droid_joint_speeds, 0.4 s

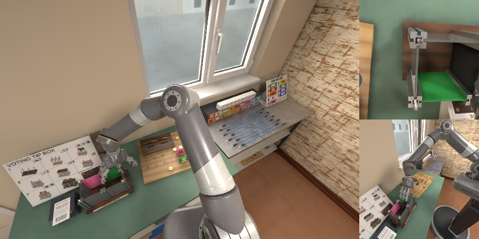R joints -10 53 48 100 -58 52 -47, 450 428 184, -4 12 -99, -33 94 12, 152, tips 0 -92 176, 30 90 178, 0 90 178, -30 90 178. Torso joints 870. Base. Camera 21 144 963, 71 -11 -70, -15 -99 0

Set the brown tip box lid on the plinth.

[0.11, -0.13, -0.02, 0.09, 0.08, -0.03, 0.20, 0.00, 0.000, 0.000, 0.000, 0.000, 0.000, 0.000, 0.000, 0.000, 0.000, 0.000, 0.000, 0.000, 0.000, 0.000, 0.000, 0.000]
